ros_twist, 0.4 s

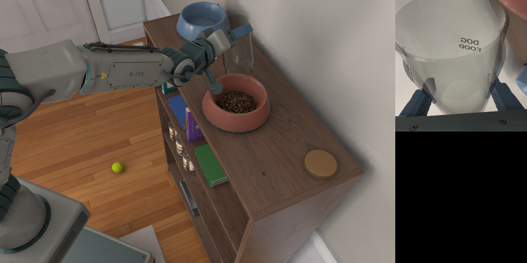R 621 -402 795, 91 -37 -17, 10 60 -79, 72. Camera -38 -557 1280, 56 23 -80, 37 -93 -1

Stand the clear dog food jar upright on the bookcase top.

twist: {linear: {x: 0.037, y: 0.037, z: -0.047}, angular: {x: -0.29, y: 0.63, z: 0.15}}
gripper: {position: 0.062}
